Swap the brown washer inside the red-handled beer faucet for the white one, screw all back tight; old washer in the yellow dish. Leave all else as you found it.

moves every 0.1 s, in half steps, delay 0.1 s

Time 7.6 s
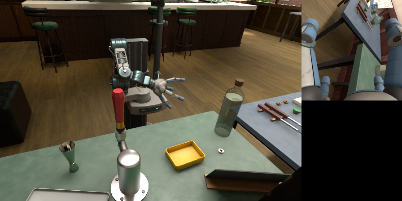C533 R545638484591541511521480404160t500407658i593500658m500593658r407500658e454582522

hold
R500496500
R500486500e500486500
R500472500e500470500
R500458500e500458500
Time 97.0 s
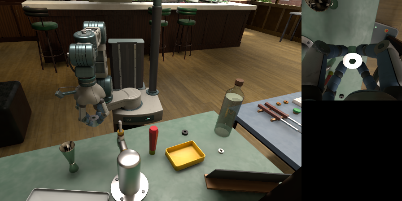C533 R447616388500600500536500593032t500476657i526500657m500527657r475500657e439548459

R473596516500538500500i479499490m497478490r519499491
R482590512500538500500i479499490m497478490r519499491
R489580506499536502500i479499490m497478490r519499491
R494568504499536502500i479499490m497478490r519499491
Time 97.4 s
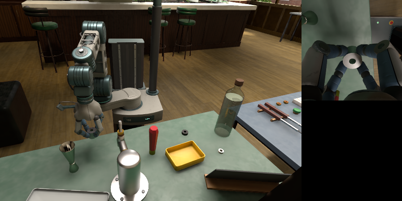C533 R442636391500600500560499580032t500476657i526500657m500527657r475500657e438548460

R497558503500538500500i479499490m497478490r519499491
R499544502500530500500t499515493i479499490m497478490r519499491
R500532500i479499490m497478489r519499491
R500522500i479499490m497478489r519499491
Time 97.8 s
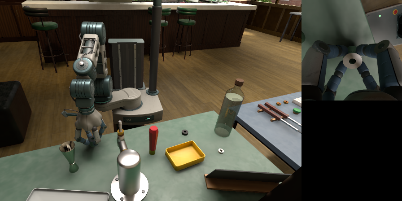C533 R441648392500600501577499564032t500476657i526500657m500527657r475500657e439548455

R500514500498500499500m497478489
R500508500t500507497i489500496m498488496r510500496
R499504502500502500500t500501500i501500500m500500501r499500500
Rt500498500i502500500m500502500r498500500
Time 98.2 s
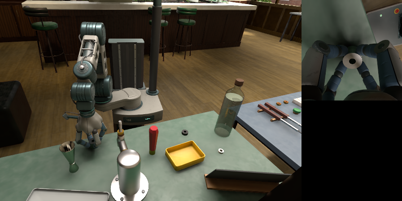C533 R441650392500600500577500564033t500476657i526500657m500527657r475500657e439548453

R500500500500502500500t500496500i504500500m500504500r496500500
R500500500500504500500t500491500i508500500m500508499r492500500
Rt500490500i508500500m500508499r492500500
R500486500500502500500t500494500i505500500m500504500r495500500
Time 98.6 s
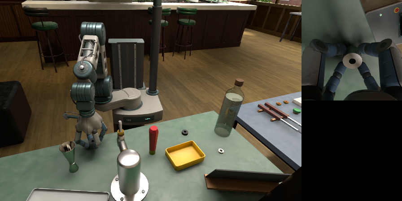C533 R441650392500600500578500562045t500469657i532500658m500533658r469500657e439548453

R500462500
R500458500e492498523
R500476500m500499500
hold
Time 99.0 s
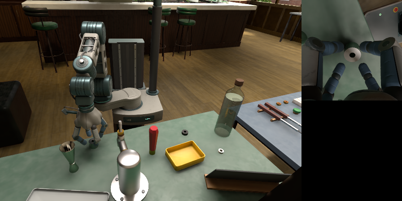C533 R441644392500600500579500562051t500465657i535500658m500535658r466500657e438548457

hold
Rr499500500
Rt500492503i512500503m500508503r486500504
Rt500473505i542500504m500527505r463500505
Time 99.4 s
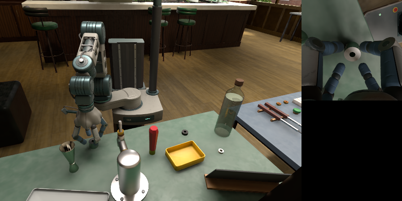C533 R441644392500600500579500562051t500465657i535500658m500535658r465500657e438547457

Rt500454503i571500492m500546503r432500494
Rt500453498i575500479m500546498r426500480
Rt500468496m500536495r445500477
Rt500484496m500520495r471500482
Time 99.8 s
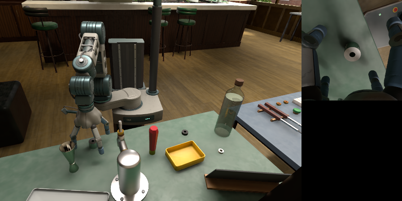C533 R441644392500600500579500562144t500417661i606500651m500579661r396500653e438547457

Ri511500491r487500490
Rr495500496
R500496500t500505499m500495499r497500498
R500478500500496500500t500511500m500488500r499500499
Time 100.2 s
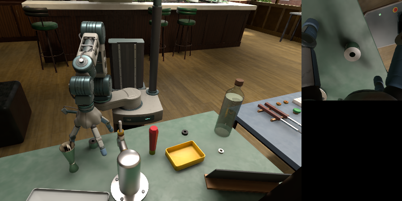C533 R441644392500600500579500562160t500407658i623500639m500593658r377500639e438547457

R501456498500492500500t500511500m500488500
R502434495500488500500t500511500m500488500
R504422491500488500500t500510500m500489500
R506414483500488500500t500510500m500489500
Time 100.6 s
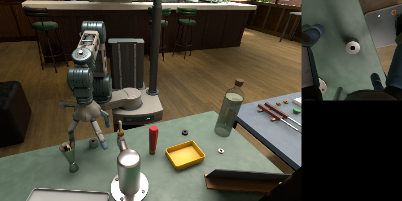C533 R441634391500600500575500567138t500421658i624500638m500578658r376500638e438547460

R506412476502490501500t500510500m500489500
R507412470502492501500t500510500m500489500
R511414465t500510500m500489500
R513416460500496500500t500510500m500489500
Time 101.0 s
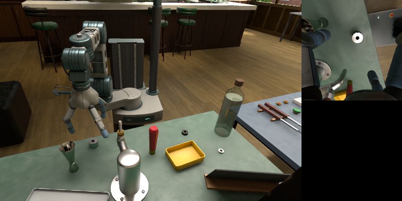C533 R442615386500600500570500571113t500434658i624500638m500566658r376500638e439548459

R518418455500496500500t500511500m500489500
R522422451500494500500t500511500m500489500
R529426449500494500500t500512500m500488500
R539432452500492500500t500512492m500488493
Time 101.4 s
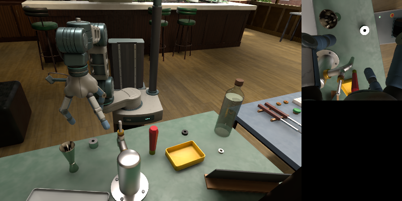C533 R446598377500600500568500574087t500447658i624500638m500553658r376500638e442548449

R551438455500490500500t500513481m500487483
R565452463500488500500t500512476m500488476
R575468474500488500500t500512477m500488475
R580490488502488501500t500511486m500489483
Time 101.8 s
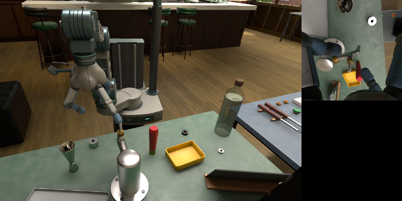C533 R460586368500600500561500579051t500466634i624500638m500536636r376500638e449549434

R581512501500488500500t500510493m500490491
R571538508500488500500t500500498m500499496r501500501
R559556511500488500500t500502498i496500503m500495497r504500503
R538570508t500501499i499500500m500499499r501500500
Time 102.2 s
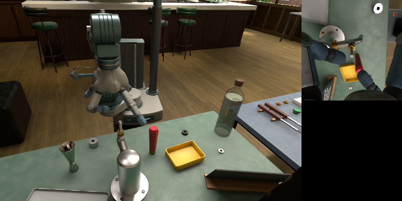C533 R473590369499600500555500584037t500472627i624500638m500529627r376500638e453548434

R520574504501496498500t500504499i498500502m500496499r502500501
R505572502t500503499i494500505m500497499r506500505
R502568501498498499500r505500504
R502558501t500500501i503500498m500500501r497500498
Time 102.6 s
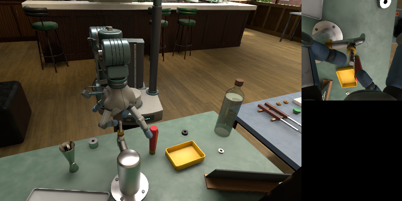C533 R477606370500600501552500585031t500475626i620500642m500525626r381500642e452548436

R500548500t500501500i502500499m500499500r498500499
R498538499t500504501i506500495m500497502r494500495
R500528500
R500514500t500504501m500496502
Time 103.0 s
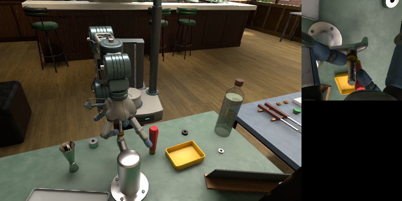C533 R477615370500600500552500585027t500478627i622500640m500523627r378500640e451548437

R500504500t500505500m500495500r499500499
Rt500505500i501500499m500495500
Rt500505500m500495500
Rt500500499m500500499
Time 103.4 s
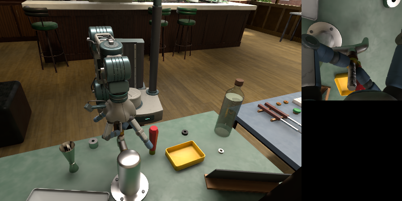C533 R477617370500600500552500585017t500483628i624500639m500519628r376500638e451548437

Rt500501498i499500501m500498497r502500502
Ri495500505m500497497r506500506
Rt500502499i493500506
Ri493500506r507500506
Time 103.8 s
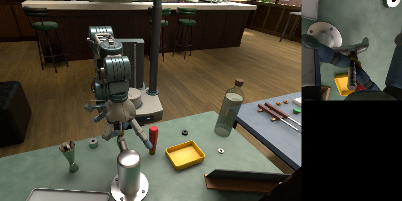C533 R477617370500600500552500585015t500483627i621500641m500517626r379500641e451548437

R500492500i493500505r506500505
R500478500i494500505r505500504
R500466500i494500504r504500503
R500458500i494500504
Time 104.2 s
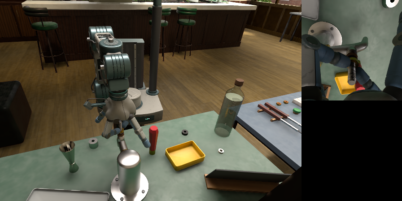C533 R477614370500600500552500585015t500484627i614500647m500517627r386500647e451548437

R500456500e495502496
R500454500i496500503r501500501
R499456502i496500502r501500501
R502456501
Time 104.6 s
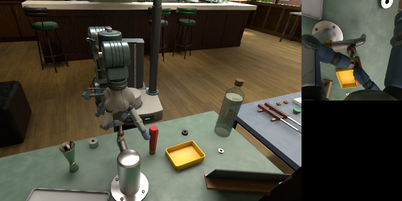C533 R477604370500600500552500585014t500484627i608500651m500517627r388500648e451548437

R488462497500504500500t500502499i500500499
R462472492500512500500i498500501
R435490489500518500500i496500502r499500500
R415514490502522501500m500497499
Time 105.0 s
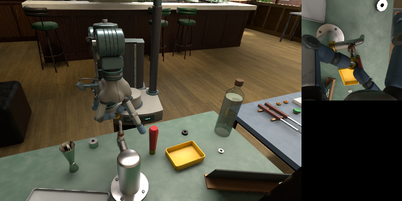C533 R472597369500600500557500582014t500484627i606500652m500517627r389500649e451548436

R407536502500524500500
R409554518500524500500
R421564535500520500500
R437570548500516500500
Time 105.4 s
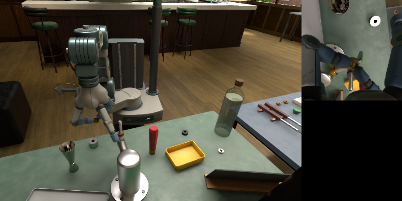C533 R454606370500600500570500572014t500484627i602500653m500517628r388500648e445548440

R452576559500512500500
R463582564500510500500
R473586560500508500500
R482586555500506500500
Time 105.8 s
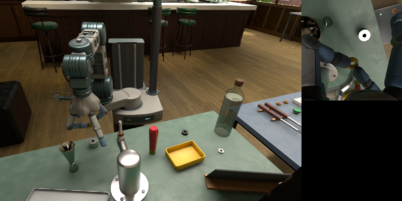C533 R444623383500600500576499566014t500484627i602500653m500517628r388500648e440547452

R489584545499504502500
R492578533499504502500
R496570520500506500500
R498558510500506500500
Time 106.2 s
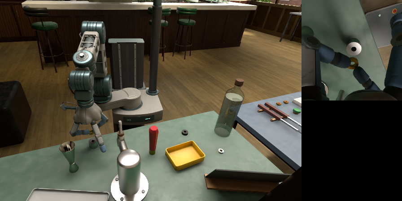C533 R441640391500600500578500563014t500484627i602500653m500517628r388500648e438547458

R500546504500504500500
R501534503m500496497
R500520500
R500508500
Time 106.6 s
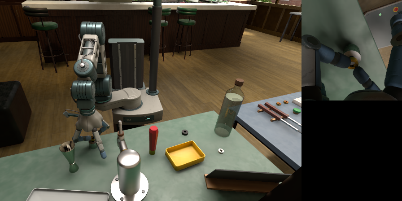C533 R441649392500600500579500561014t500484627i602500653m500517628r388500648e438548455

hold
hold
hold
R498506499
R498512499m500497498
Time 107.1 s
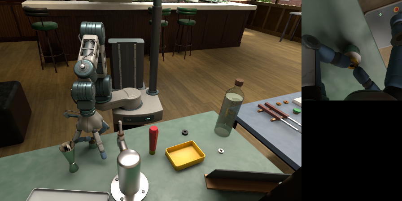C533 R441650392500600500579500561014t500484627i602500653m500517628r388500648e438548454

R498510499t500501500m500499499
R500504500t500499500m500501500
R500500500500498500500t500496500m500504500
Rt500494500m500506500
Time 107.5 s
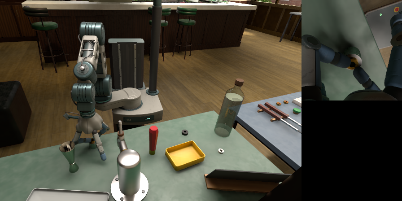C533 R441651392500600500579500561014t500484627i602500653m500517628r388500648e438548453

R500500500t500492500i511500494m500507500r494500495
Ri514500491
Ri514500490r490500492
Ri512500491r494500495
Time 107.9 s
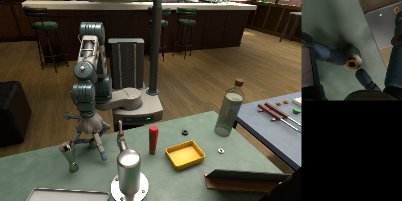C533 R441651392500600500579500562029t500476627i612500648m500524628r384500645e438548453

R500486500i509500492r494500495
R500460500
R502432496500498500500i503500497r497500497
R502412490500492500500
